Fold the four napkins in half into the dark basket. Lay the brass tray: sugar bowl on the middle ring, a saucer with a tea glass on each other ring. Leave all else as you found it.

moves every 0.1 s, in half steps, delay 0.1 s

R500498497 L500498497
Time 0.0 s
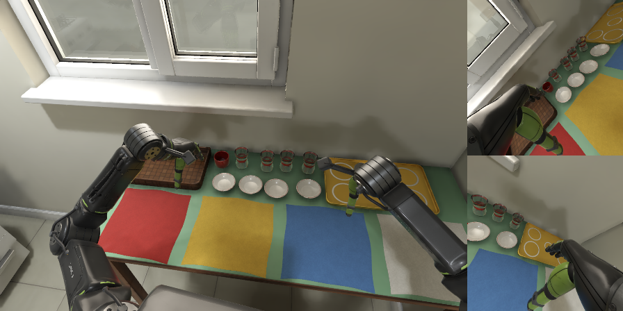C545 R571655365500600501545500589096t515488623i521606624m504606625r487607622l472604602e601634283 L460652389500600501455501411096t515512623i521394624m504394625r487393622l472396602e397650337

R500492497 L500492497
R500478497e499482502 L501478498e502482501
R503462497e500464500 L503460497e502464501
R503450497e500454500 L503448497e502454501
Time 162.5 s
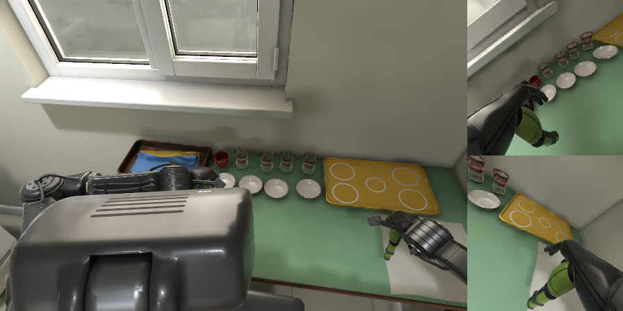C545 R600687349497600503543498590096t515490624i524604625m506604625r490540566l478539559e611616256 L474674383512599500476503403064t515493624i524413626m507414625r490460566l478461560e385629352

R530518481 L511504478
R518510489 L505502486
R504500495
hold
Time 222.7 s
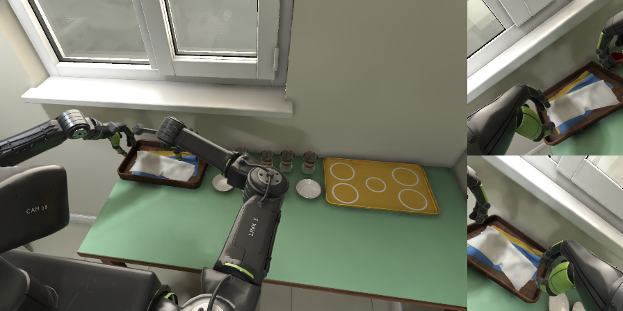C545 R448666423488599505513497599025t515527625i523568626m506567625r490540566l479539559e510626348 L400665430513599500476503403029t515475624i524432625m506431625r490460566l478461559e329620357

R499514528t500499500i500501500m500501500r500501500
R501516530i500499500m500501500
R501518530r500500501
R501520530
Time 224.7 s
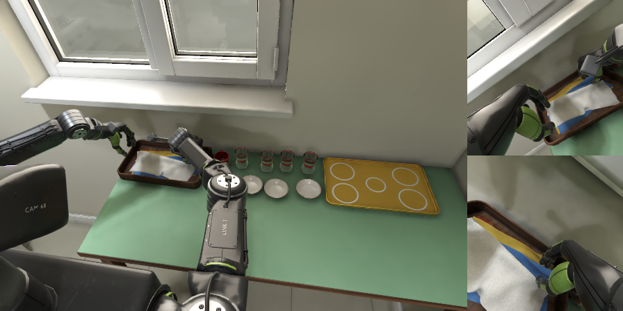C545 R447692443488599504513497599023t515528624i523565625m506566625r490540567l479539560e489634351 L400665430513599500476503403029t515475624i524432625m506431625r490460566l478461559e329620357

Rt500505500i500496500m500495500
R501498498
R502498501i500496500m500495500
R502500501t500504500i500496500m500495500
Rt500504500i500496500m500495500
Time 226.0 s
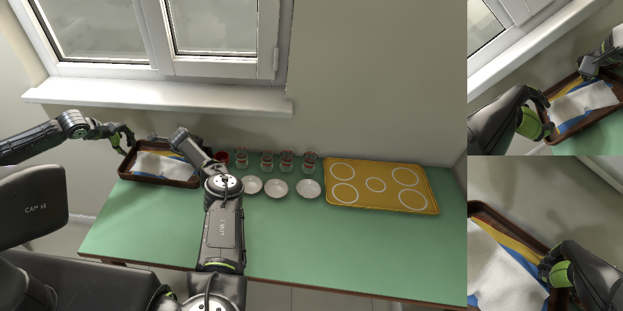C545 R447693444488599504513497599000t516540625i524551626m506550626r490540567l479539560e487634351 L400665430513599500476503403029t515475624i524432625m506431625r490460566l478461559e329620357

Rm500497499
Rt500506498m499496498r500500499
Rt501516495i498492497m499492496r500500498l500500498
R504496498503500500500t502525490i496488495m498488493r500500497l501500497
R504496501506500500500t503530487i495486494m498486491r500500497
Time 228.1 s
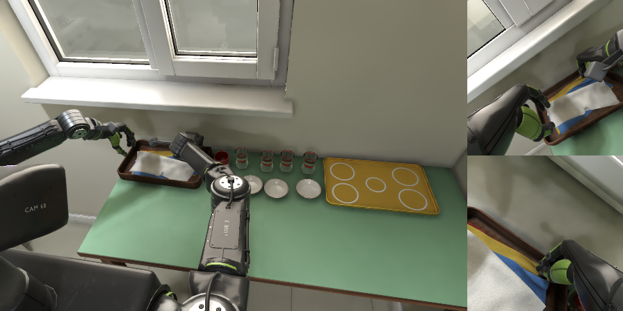C545 R448690448490598519513482598000t515546624i525549625m506549626r490542558l478541552e491635350 L400665430513599500476503403029t515475624i524432625m506431625r490460566l478461559e329620357

R497500473494502492500t500490501i501509501m500508500r500500503
R495502472495500490500i500505500r500500502
R499506480497500495500m500501499r500500502
R501512490497502497500t500499500r500500502
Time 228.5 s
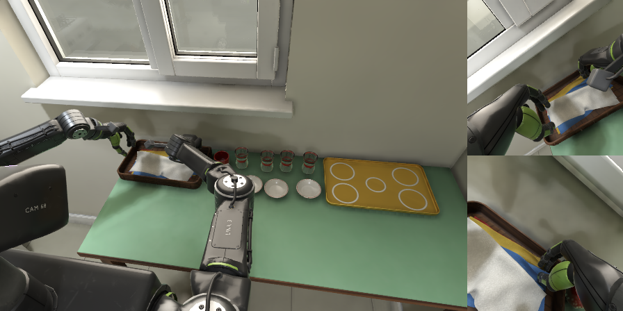C545 R447691442496599516513485598009t515535625i525559626m506559626r490541563l479539559e493634350 L400665430513599500476503403029t515475624i524432625m506431625r490460566l478461559e329620357

R501518496r500500502
R498518496r500500502
R501512496
hold
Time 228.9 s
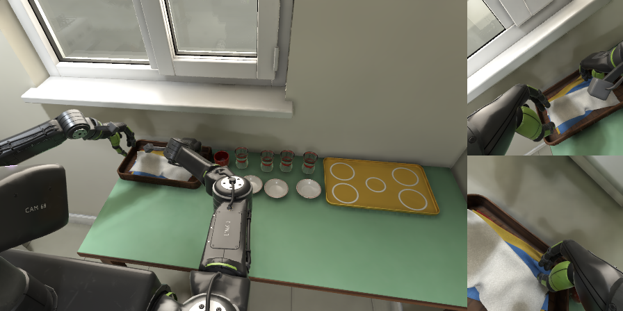C545 R447694442497599514513486598010t515535625i524560625m506560625r490540565l479539559e492635350 L400665430513599500476503403029t515475624i524432625m506431625r490460566l478461559e329620357

hold
hold
R503502497
R501506498
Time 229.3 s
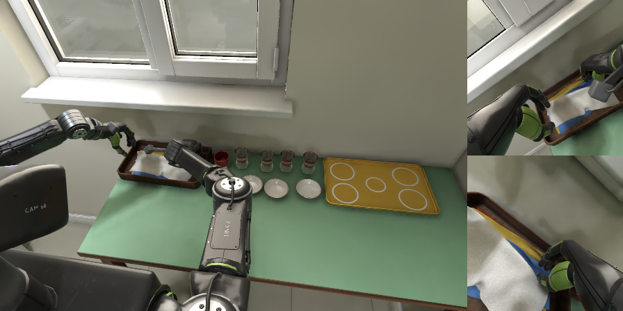C545 R447695441497599514513486598010t515534625i524560625m506560625r490541566l479539559e492636350 L400665430513599500476503403029t515475624i524432625m506431625r490460566l478461559e329620357

R501506498
hold
Ri500500501
Rt500499500
hold
R504500501
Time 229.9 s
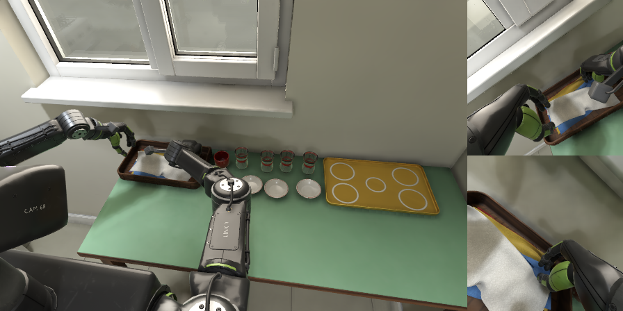C545 R447696441497599514513486598010t515535625i524559626m506560625r490541566l479539559e491636350 L400665430513599500476503403029t515475624i524432625m506431625r490460566l478461559e329620357

R505500504
R503500508
R504500511i499500500
R505498512
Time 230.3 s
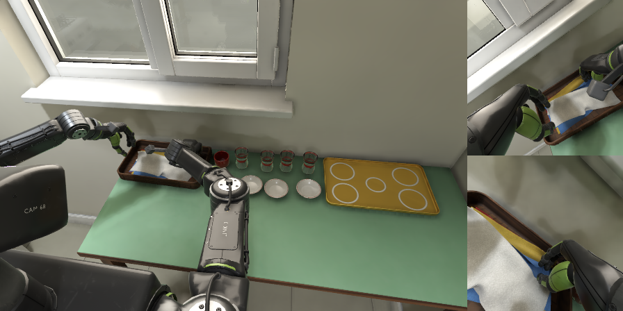C545 R447696443497599514513486598011t515533625i524560626m506560625r490541566l479539559e490636350 L400665430513599500476503403029t515475624i524432625m506431625r490460566l478461559e329620357

R505498512i500500499
R505498512
R504498511t500501499
R503498508
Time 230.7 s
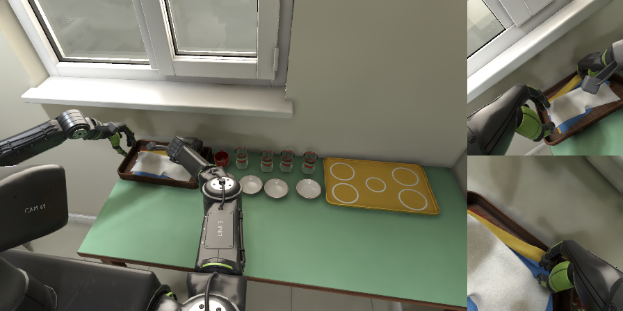C545 R448696446497599514513487598011t515533625i524560625m506560625r490541566l479539559e485636350 L400665430513599500476503403029t515475624i524432625m506431625r490460566l478461559e329620357

R503498505
hold
Rt501505499i500499500m500498499r500500499l500500499
Rt501509498i499497499m500496498r500500497l500500497
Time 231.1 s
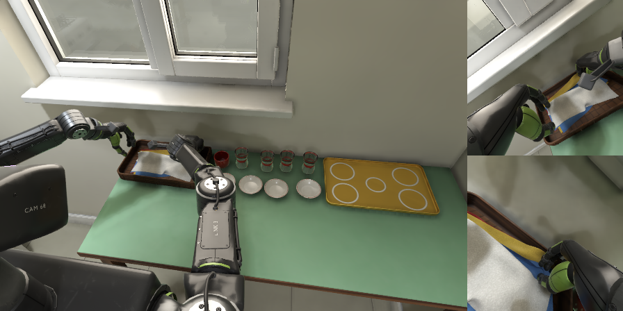C545 R448697448497599514513487598011t515534624i524560625m506560625r490541566l479539559e482636350 L400665430513599500476503403029t515475624i524432625m506431625r490460566l478461559e329620357

hold
Rr500500497
Rt499493502i501502501m500503502r500500502l500500502
Rr500500502l500500502
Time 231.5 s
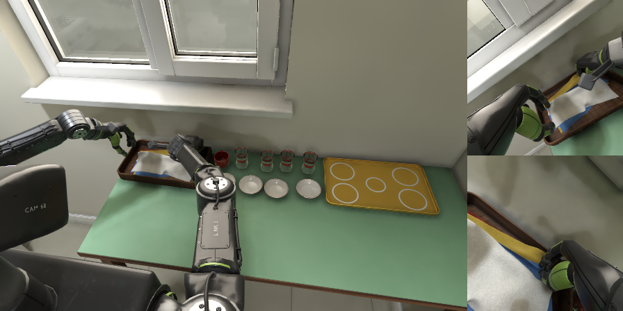C545 R448697448497599514514486598000t516542622i523557624m506556623r490540563l479539557e482636350 L400665430513599500476503403029t515475624i524432625m506431625r490460566l478461559e329620357

hold
R501496493r500500502l500500501
R501496487m500501500
R499498483
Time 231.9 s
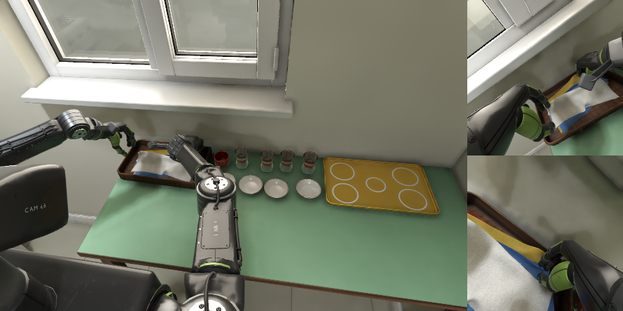C545 R448697448497599514513486598009t515535624i524559625m506559625r490540565l478539559e483636350 L400665430513599500476503403029t515475624i524432625m506431625r490460566l478461559e329620357

R497498482
R499498480
R497498482
R498498485
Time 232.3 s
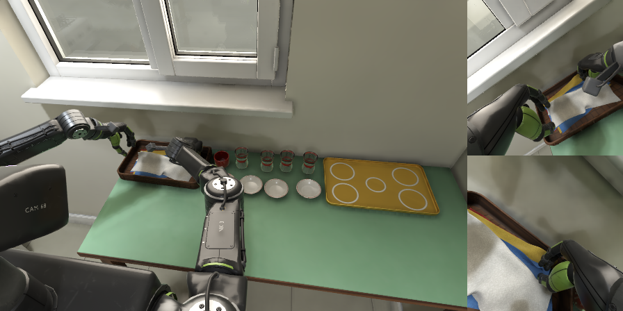C545 R448696445497599514514486598010t515534624i524560625m506559625r490540566l478539559e488636350 L400665430513599500476503403029t515475624i524432625m506431625r490460566l478461559e329620357

R499498489
R501498493i499500500
hold
hold
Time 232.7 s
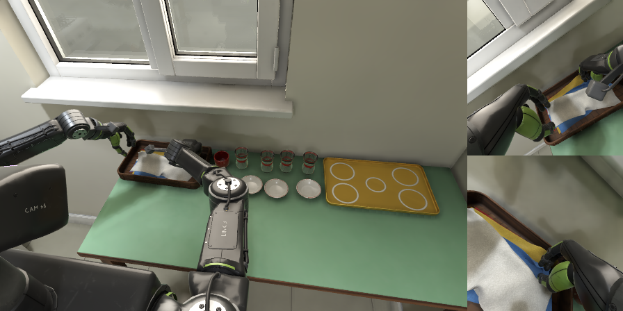C545 R447696443497599514513486598010t515534624i524560625m506559625r490540566l478539559e490636350 L400665430513599500476503403029t515475624i524432625m506431625r490460566l478461559e329620357

R503490497
R503480497
R503472497
R501470496i501500500
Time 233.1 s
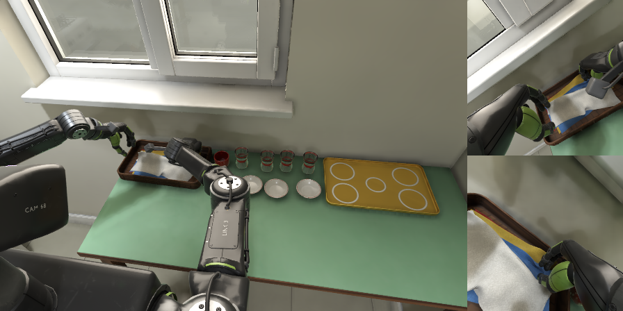C545 R447694443497599514514486598010t515534624i523560625m506559625r490540566l478539559e490635350 L400665430513599500476503403029t515475624i524432625m506431625r490460566l478461559e329620357

R500470497
R503470497497500503500
R504470493495498506500
R505472488492498506500
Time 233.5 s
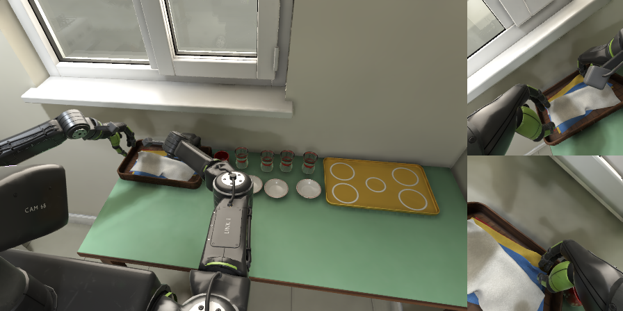C545 R447688442495599513513488598010t515534624i524560625m506559625r490540566l478539559e492632351 L400665430513599500476503403029t515475624i524432625m506431625r490460566l478461559e329620357

R505474483491500508500
R506476478491500508500
R504480477492500506500
R504484480493500505500
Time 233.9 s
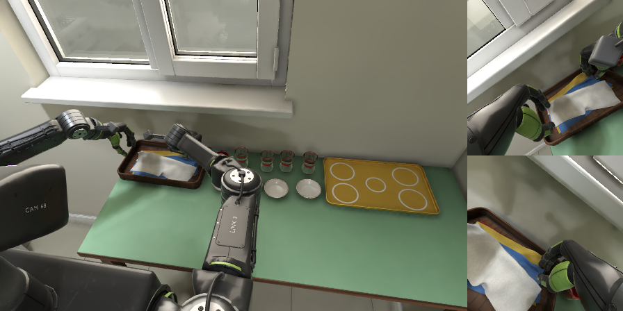C545 R448683439490599507513495599010t515534624i524560625m506559625r490540566l478539559e497630351 L400665430513599500476503403029t515475624i524432625m506431625r490460566l478461559e329620357

R503490487
hold
hold
hold
R501498496t500491500i500509500m500510500 L502500504
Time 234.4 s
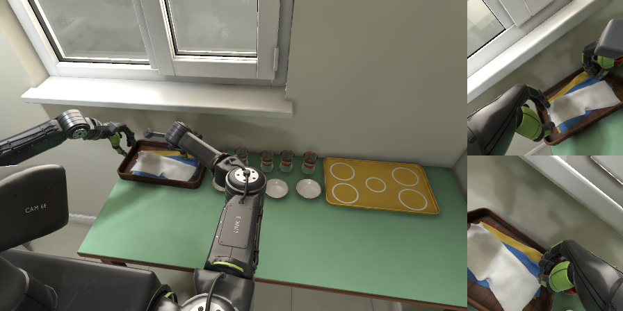C545 R448682437489599504513497599010t515534624i524560625m506559625r490540566l478539559e499629351 L400665430513599500476503403029t515475624i524432625m506431625r490460566l478461559e329620357

R502498494500502500500 L504504511
R502498494 L504508517
R501500493500502500500 L503512521499500502500
R501500493500504500500 L501514523
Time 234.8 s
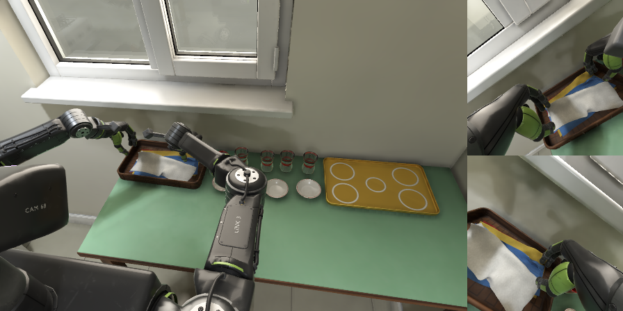C545 R448682436489599504514497599028t515525624i524568625m506569625r490540566l478539559e500629351 L400667433513599500476503403029t515475624i524432625m506431625r490460566l478461559e330620358

R502500491497504500500 L503518521
R502500491497504500500 L501520523
R499502492498504499500 L503522524500500500500
R499504492498504499500 L503522524
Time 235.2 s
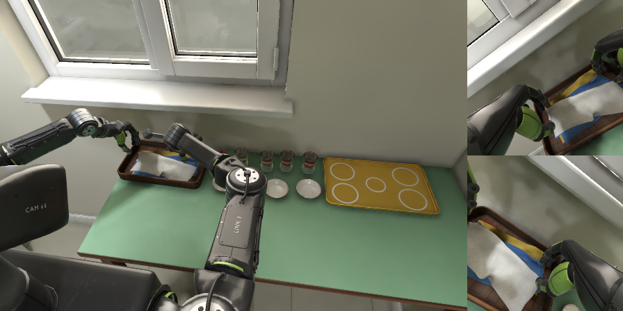C545 R448682435489599503518499598029t515525624i524569625m506569625r490540566l478539559e500629351 L401672439512599499476502403029t515475624i524431625m506431625r490460566l478461559e334622360

R499504492500504500500 L503524521497500500500
R502504491500504500500 L503526518
R502508491498504499500 L504528517
R502512491498504499500 L502528515
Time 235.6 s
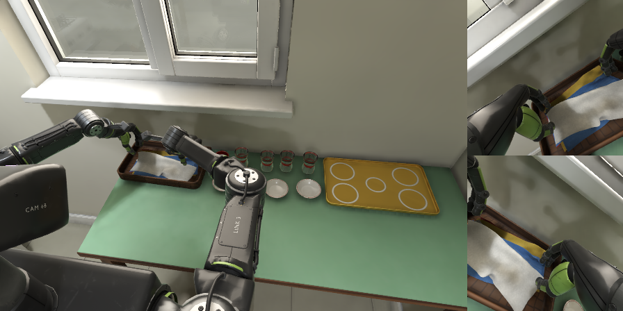C545 R448684434490599503520499598029t515525624i524569625m506569625r490540566l478539559e499629350 L401678444512599497476500403029t515475624i524432625m506431625r490460566l478461559e339625363

R499516492 L502528515
R499520492 L502528510
R500522494 L502526504e515508508
R503522497 L500524500
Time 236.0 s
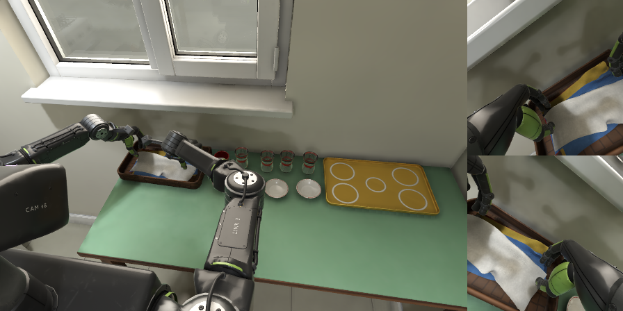C545 R447688432490600502522500598029t515525624i524569625m506569625r490540566l478539559e499631350 L401685447512599497476500403029t515475624i524431625m506431625r490460566l478461559e343628364

R503522497 L501520498
R500520497 L501518496
R500516497 L501514496
L501506498
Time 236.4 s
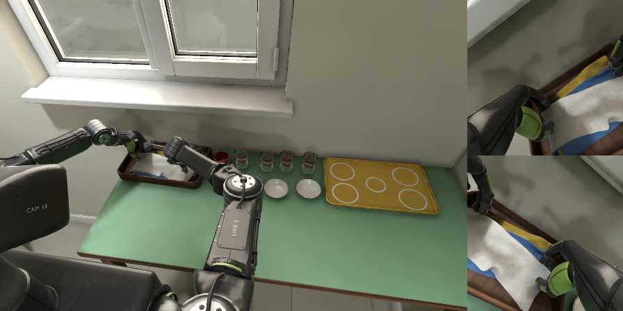C545 R448693432490600502522500598029t515525624i524569625m506569625r490540566l478539559e498634350 L401690447512599497476500403029t515475624i524431625m506431625r490460566l478461559e343630364

R501500498
L503498497
hold
hold
R503498500499500502500 L502500501
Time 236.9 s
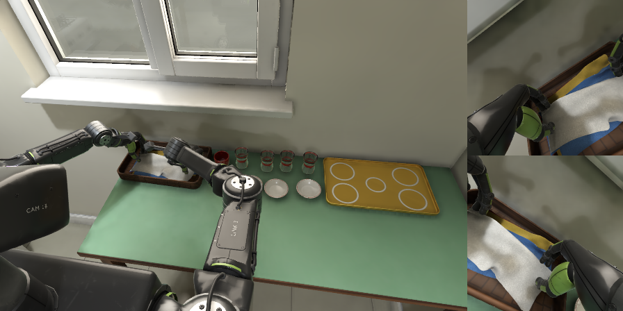C545 R448694432490600502522500598029t515525624i524569625m506569625r490540566l478539559e497634350 L401691447512599497476500403029t515475624i524432625m506431625r490460566l478461559e344631364

R503498503 L502504504499500502500
R502500501494500500500 L503506503495500503500
R501502498492500501500 L503506500495500503500
R503502500493500499500 L501504498495500503500
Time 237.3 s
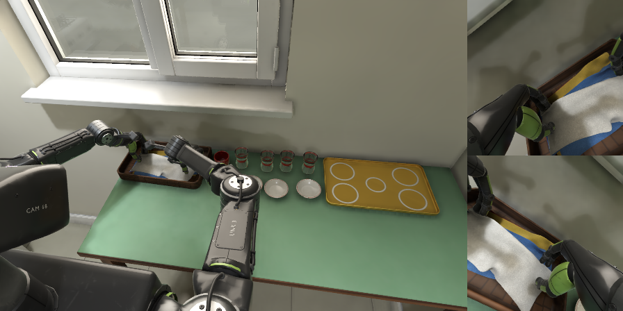C545 R448695433490599499522503598029t515525624i524569625m506569625r490540566l478539559e496634350 L401692448511599495476497403029t515475624i524432625m506431625r490460566l478461559e346631365

R501500498494500500500 L501502498
L503498497499500502500
R503498497498500499500
Lm500501501
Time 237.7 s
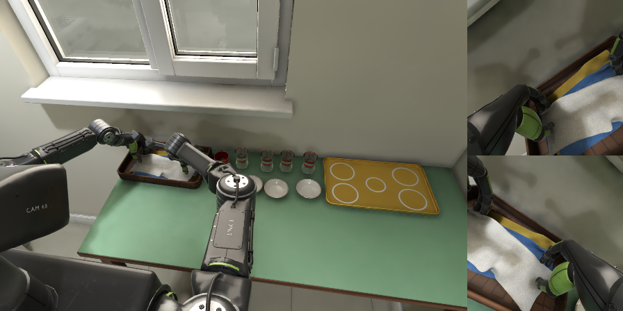C545 R448695433490599495522507597029t515525624i524569625m506569625r490540566l478539559e494634350 L401693448510599492476495403029t515475624i524432625m506431625r490460566l478461559e348631366

hold
R501498498t500505500i500495500m500495500 L501498498t500495500i500503500m500505500
R503498500 Lm500506500
R502498501503500500500t500505500i500495500m500495500 L501498498t500495500i500503501m500506500
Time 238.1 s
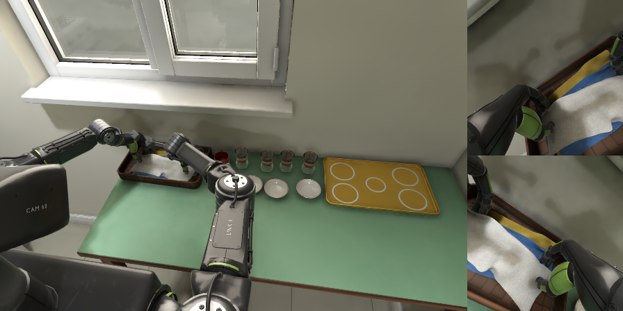C545 R448696433490599495522507597024t515527624i524566625m506567625r490540566l478539559e493634350 L401693448509599493476495403025t515473625i524433625m506434626r490460566l478461559e348631366

R502498501t500504500i500495500m500495500 L501498498t500495500i500503501m500505500
R502498501501500498500t500504500i500495500m500495500 L503496500i500504500m500506500
R503496503501500498500t500504500i500495500m500495500 Lt500495500i500506500m500506500
R503496503t500504500i500495500m500495500 L501498498t500495500i500506500m500506500
